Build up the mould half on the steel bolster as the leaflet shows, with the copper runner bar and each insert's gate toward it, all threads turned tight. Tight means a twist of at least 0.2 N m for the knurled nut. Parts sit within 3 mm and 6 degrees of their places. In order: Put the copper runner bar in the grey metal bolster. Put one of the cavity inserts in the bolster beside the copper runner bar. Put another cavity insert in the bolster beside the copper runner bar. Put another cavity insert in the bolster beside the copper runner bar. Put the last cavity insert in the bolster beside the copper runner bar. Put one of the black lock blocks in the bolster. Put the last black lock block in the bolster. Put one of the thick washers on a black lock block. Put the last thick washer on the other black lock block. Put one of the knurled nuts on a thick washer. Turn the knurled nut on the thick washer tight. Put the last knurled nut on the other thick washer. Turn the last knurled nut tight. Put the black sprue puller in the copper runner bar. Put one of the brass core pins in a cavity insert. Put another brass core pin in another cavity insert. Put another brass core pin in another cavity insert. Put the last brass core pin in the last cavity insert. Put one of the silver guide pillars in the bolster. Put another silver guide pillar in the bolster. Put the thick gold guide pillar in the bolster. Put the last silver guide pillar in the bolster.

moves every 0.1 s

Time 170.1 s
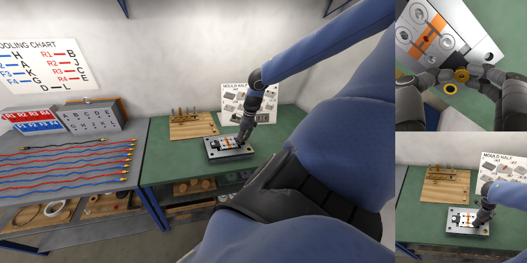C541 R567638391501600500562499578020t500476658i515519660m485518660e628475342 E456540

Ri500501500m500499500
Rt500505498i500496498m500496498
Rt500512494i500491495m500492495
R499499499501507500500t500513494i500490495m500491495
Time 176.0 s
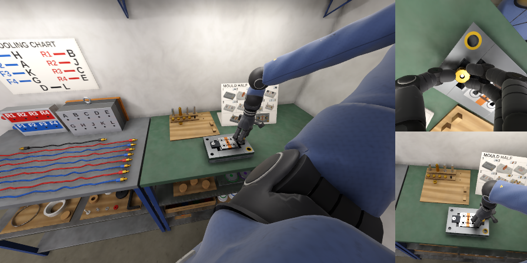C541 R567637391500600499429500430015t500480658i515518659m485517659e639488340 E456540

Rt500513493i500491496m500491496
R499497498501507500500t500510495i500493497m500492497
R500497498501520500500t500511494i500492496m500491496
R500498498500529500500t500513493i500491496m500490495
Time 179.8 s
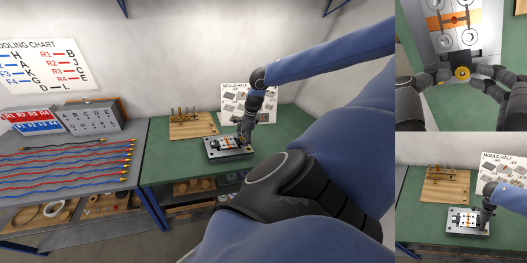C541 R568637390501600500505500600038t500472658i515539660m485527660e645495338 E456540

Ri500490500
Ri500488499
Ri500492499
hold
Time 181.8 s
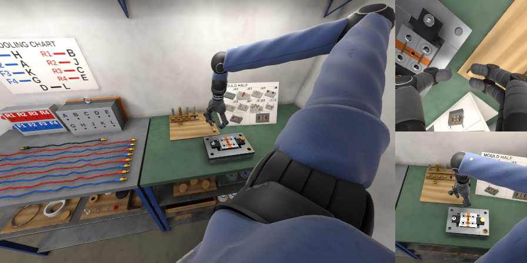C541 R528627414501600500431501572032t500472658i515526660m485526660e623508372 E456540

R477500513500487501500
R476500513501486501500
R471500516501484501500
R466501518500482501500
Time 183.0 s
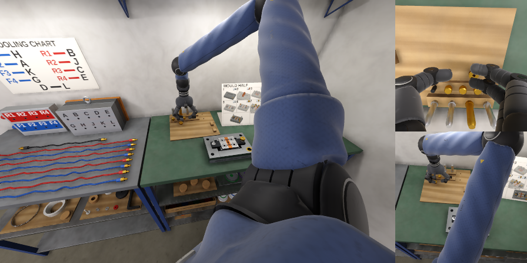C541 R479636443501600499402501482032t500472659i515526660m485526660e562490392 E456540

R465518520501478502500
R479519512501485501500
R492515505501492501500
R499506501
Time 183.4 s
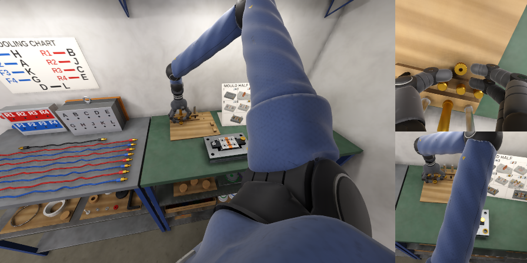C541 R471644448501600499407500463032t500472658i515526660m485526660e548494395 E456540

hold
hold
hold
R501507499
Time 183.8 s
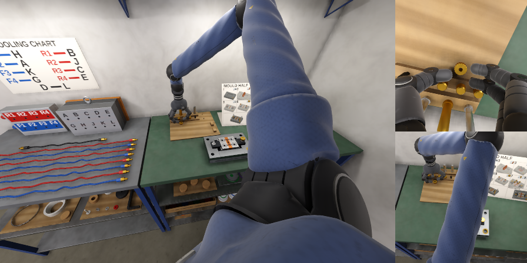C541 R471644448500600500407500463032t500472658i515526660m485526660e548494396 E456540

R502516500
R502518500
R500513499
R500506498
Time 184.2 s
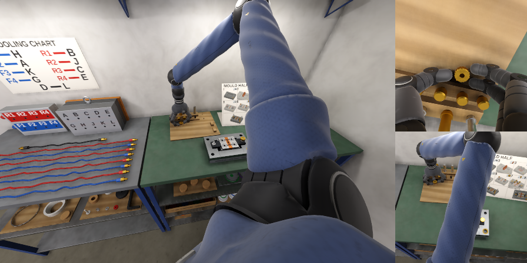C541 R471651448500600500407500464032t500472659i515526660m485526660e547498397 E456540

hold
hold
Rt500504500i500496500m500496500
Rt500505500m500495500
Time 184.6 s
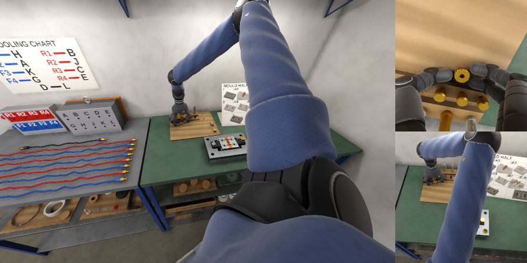C541 R471651448500600500407500464029t500474658i515524660m485525660e547498398 E456540

Ri500495500
Rt500503500i500495500m500495500
Rt500503500i500495500m500495500
Ri500495500m500495500
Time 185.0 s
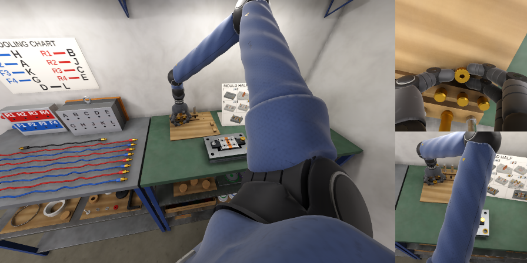C541 R471651448500600500407500464020t500477659i515519660m485519660e547498398 E456540

Rt500499500i500501500m500495500
Rt500499500i500499500m500500501
Rt500506497i500495498m500496498
Rt500513493i500489495m500491495
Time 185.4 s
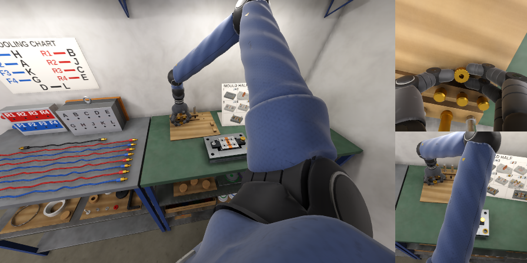C541 R471651448500600500407500464019t500477658i515519660m485517660e547498398 E456540

R500498499t500518491i500486493m500487493
R500492499
R500486498i500485493m500486493
R499481498
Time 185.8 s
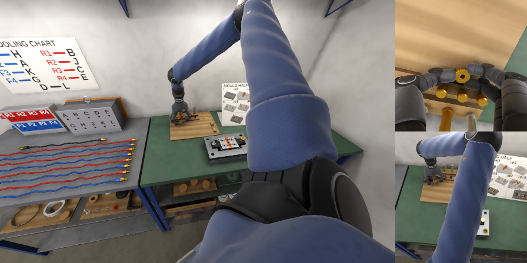C541 R471648448500600500407500464014t500480657i515518659m485516659e548497397 E456540

R499481498t500515492
R500487499
hold
hold
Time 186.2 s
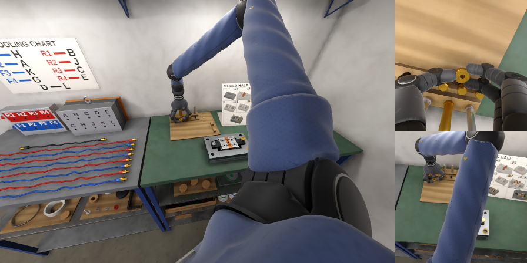C541 R471644448500600500407500464014t500480657i515518660m485516659e548494396 E456540

hold
R501492497500493500500
R503486494500486500500
R506482490501478500500e509493496
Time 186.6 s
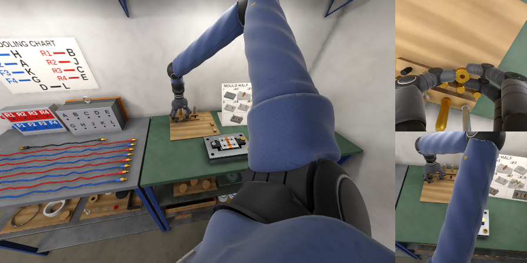C541 R472641447500600500413500451014t500480657i515517660m485516659e549492394 E456540

R509482486501472500500e517497497
R513483484500468500500
R514486482500467500500
R514488480500467500500e516493494
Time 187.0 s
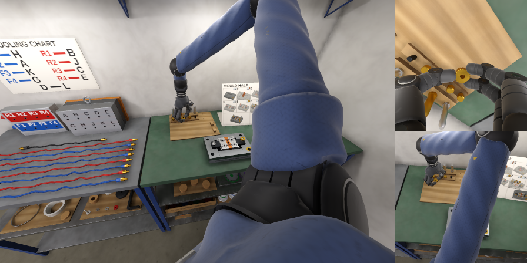C541 R477635441499600501444500417014t500480657i515517660m485516659e556487391 E456540

R515489480500467499500e522501497
R516491480500467499500
R516492480500467500500
R515492479500467500500
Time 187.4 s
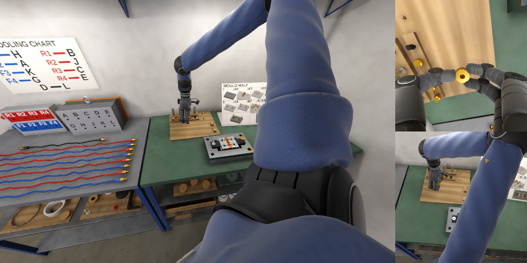C541 R483632434499600501484501401014t500480657i515517660m485516659e565484387 E456540

R515492479500468500500
R515493479500468499500
R516493480500467499500
R516494479500467500500
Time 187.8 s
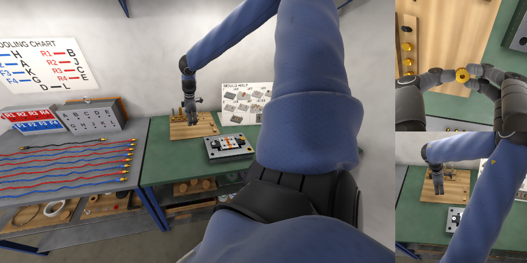C541 R491629424499600501538501407014t500480657i515517660m485516659e570478382 E456540

R516494479500468500500
R516494479501468500500
R516494480501467500500
R516495479500467499500e519501494
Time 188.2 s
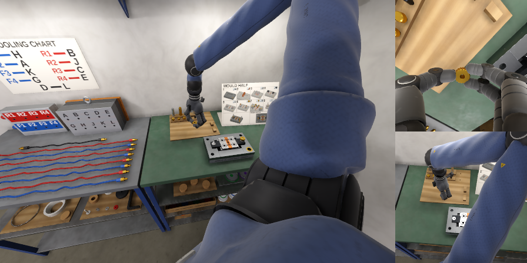C541 R497628416498600502576502436014t500480657i515517660m485516659e576473377 E456540

R516496479500467499500e526509497
R516496479500468500500e523505495
R516496479500468500500e516497491
R516496479500467499500e511494490
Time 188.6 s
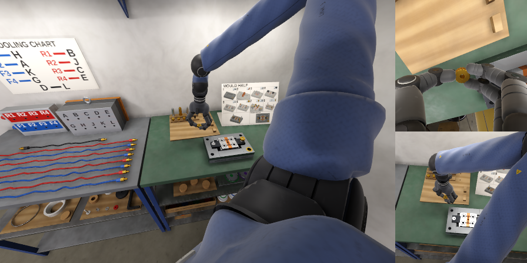C541 R504627408498600501598502478014t500480657i515517660m485516659e585473373 E456540

R515497479500467499500
R516497479501467499500i500485492
R517498479501467499500
R516498479500467500500
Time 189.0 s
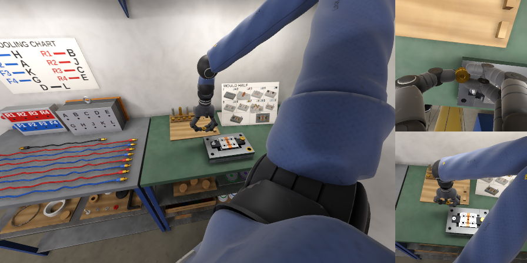C541 R511626400499600502596501527014t500480657i515517660m485516659e591470368 E456540

R516498479500468500500
R516499479500468499500
R516500479500467499500e510495490
R515500479501467499500e511496490
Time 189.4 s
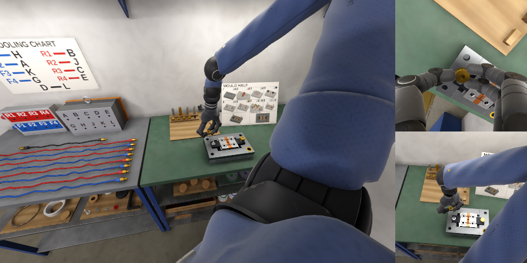C541 R518627391498600501572500569014t500480657i515517660m485516659e596467363 E456540

R515501479501468499500e512498491
R515503481500470499500e512501494
R513506483500473500500e510503497
R508510489500482500500
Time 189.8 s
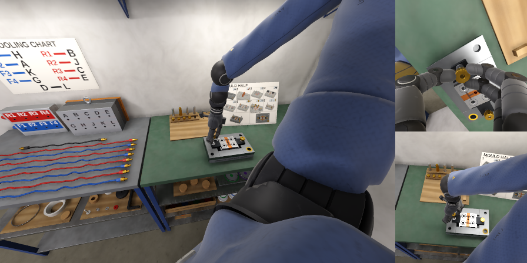C541 R523629385498600502541499591014t500480657i515517660m485516659e600467360 E456540

R503513494500492500500
R501509497500498499500
R500502498
R500498498500500500500
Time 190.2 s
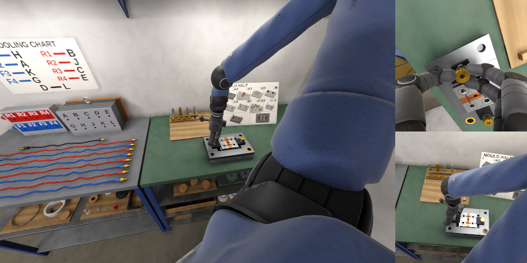C541 R524633383499600501534499594014t500480657i515517660m485516659e599469362 E456540

R500498498
hold
hold
R499500499501500501500
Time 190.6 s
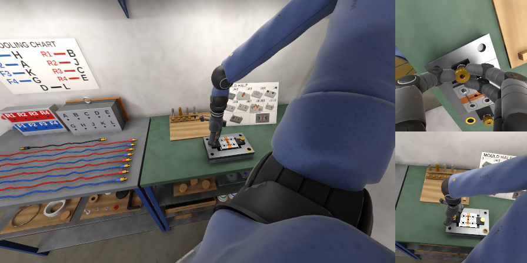C541 R524633384499600501534499594014t500480657i515517660m485516659e600469362 E456540

R500502499
R501503498
R501503499501499500500
R501503499
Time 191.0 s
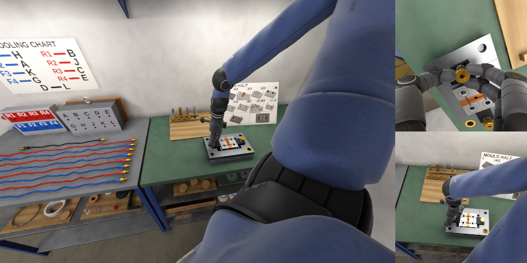C541 R524635384498600502534499594014t500480657i515517660m485516659e601471363 E456540

R500502498t500515493i500484491
hold
hold
R500499499
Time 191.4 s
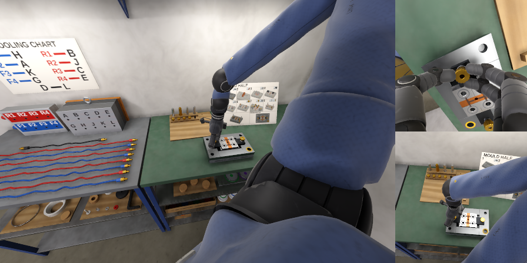C541 R524636383498600502534498594014t500480658i515517659m485516659e601471363 E456540

hold
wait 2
R500500498
R500501498
R500501499
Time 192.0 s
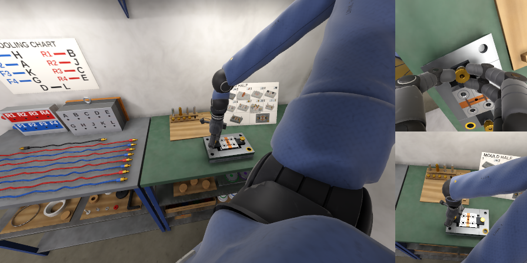C541 R524636384498600502534499594014t500480658i515517659m485516659e601472364 E456540

hold
hold
R500500499500520500500
R500500499500539500500e499503503
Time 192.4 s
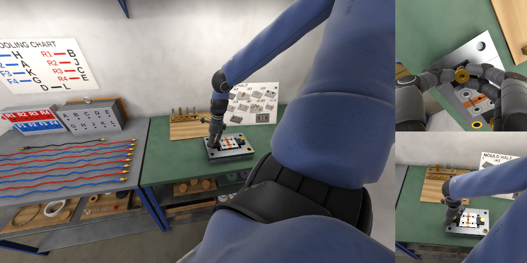C541 R524636384498600502543499590014t500480658i515517659m485515659e601472365 E456540

R499500499501546500500
R499500499501547500500
R500500499500548500500
R500500499500548500500e496503505
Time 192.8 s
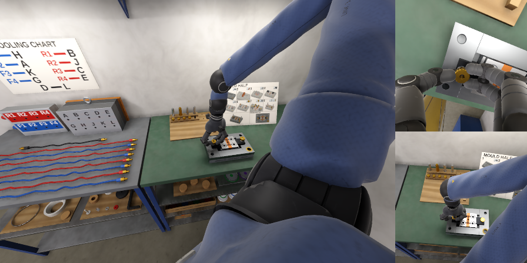C541 R524636384500600503594499535014t500480658i515517659m485515659e599473366 E456540

R500500500500549499500
R500500500500549499500
R500500500501549500500e499505504
R501500500501549500500
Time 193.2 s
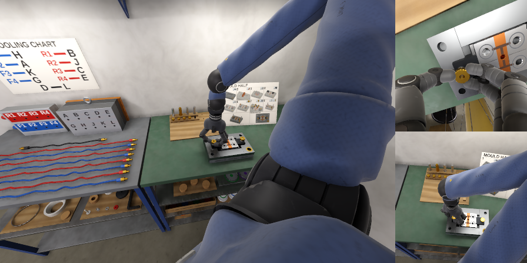C541 R524636384503600503594498465014t500480658i515517659m485515659e597473367 E456540

R501500500500550500500
R501500500500550499500e501506505
R501500500500550499500
R501500500500549499500e504506503
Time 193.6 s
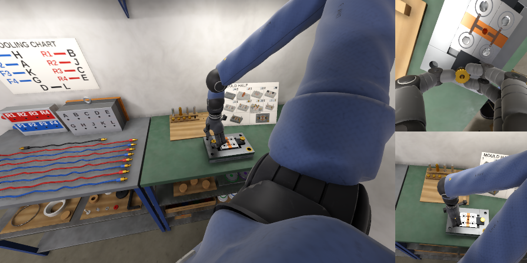C541 R524636384504600501555498416014t500480658i515517659m485515659e597474368 E456540

R502500500500549500500
R502500499500551500500e508508502
R502500499500551500500
R502500499500551499500
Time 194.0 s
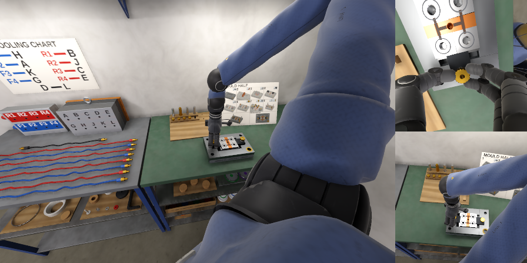C541 R524637384503600498476499403014t500480658i515517659m485516659e600476368 E456540

R502500499500552499500
R502500499500552500500e513511500
R502500498500551500500
R502500498500551500500
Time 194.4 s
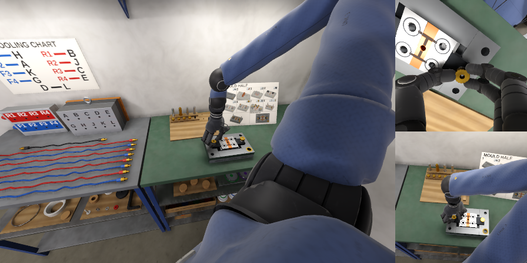C541 R525637384501600497417499445014t500480658i515517659m485516659e605480368 E456540

R501500498500550500500
R501500498500550500500e513510498
R501500498499550500500
R501500498499549500500
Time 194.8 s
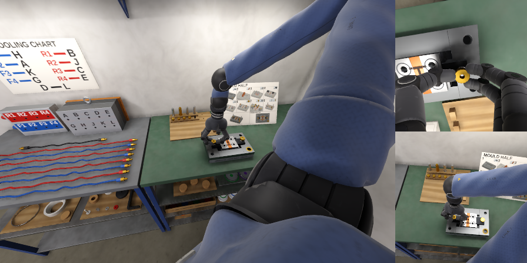C541 R525636384498600497401499514014t500480658i515517659m485515659e610483367 E456540

R501500498500549500500
R501500497500549499500e508508500
R500500497500550499500t500509496i500491496m500492497
R500500498500549500500t500502499i500498499m500498499
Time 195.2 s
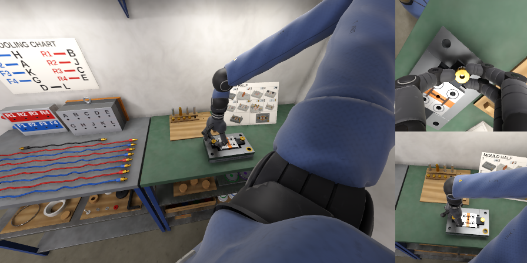C541 R525636384497600499435499576015t500479658i515517659m485516659e613486367 E456540

R500500498500547500500t500499500i500501500m500501500e508507500
R500500498500531500500t500498500i500502500m500502500
R500500498500513500500t500497500i500503500m500503500
hold
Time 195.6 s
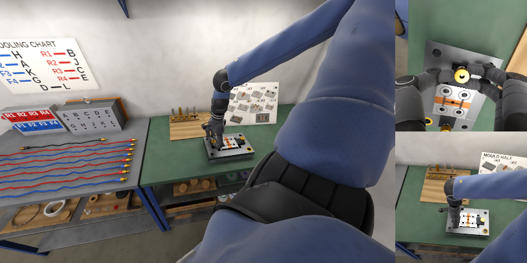C541 R524637384497600500466499594021t500476658i515520660m485518659e614487367 E456540

Rm500502500
R500499498500498500500
R500498498501482500500t500501500
R500498499501464500500
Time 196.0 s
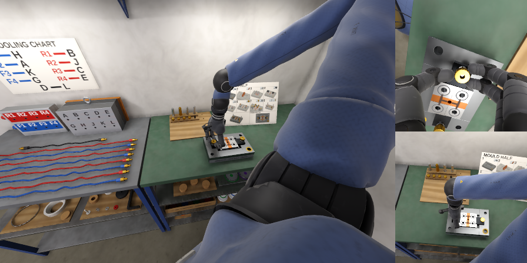C541 R524637384497600500450498587022t500476658i515521660m485520659e614487367 E456540

R500498499502454500500e497496499
R500499499502452499500
R500498499501451499500
R500498499501450500500e497499500
